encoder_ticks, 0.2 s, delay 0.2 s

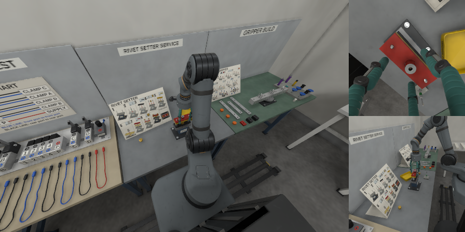R joints 25 -11 16 125 -12 45 64, 480 -136 180, 0 0 -100, 100 1 0, 76. Torso joints 792. Camera 12 137 823, 60 -26 -75, -40 -92 0
2329,1925,2230,3476,1912,2557,2776,76,792

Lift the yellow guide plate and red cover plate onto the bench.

2327,1927,2244,3494,1923,2513,2790,50,792
